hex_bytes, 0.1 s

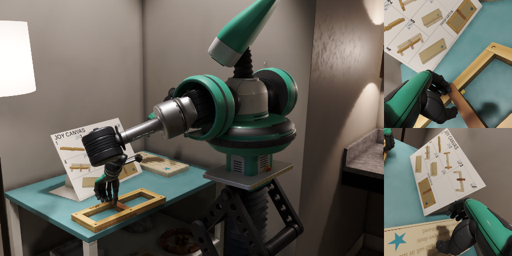R -177 486 1891, 0 100 1, -98 0 -22, 60, tips 15 9 124, 21 84 125, 4 84 125, -13 85 122, -27 87 109. L -309 638 1426, 6 100 -7, 61 -9 -79, 33, tips 15 -21 125, 21 -68 124, 4 -70 124, -13 -73 122, -28 -75 109. Base. Camera 676, 0 23 97, 100 -1 0

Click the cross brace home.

8008008008008008005FB8008008008008008008008008008008008008008008008078487868007F983894880080080080D7FD8028007FB80D800800800800800800800800800
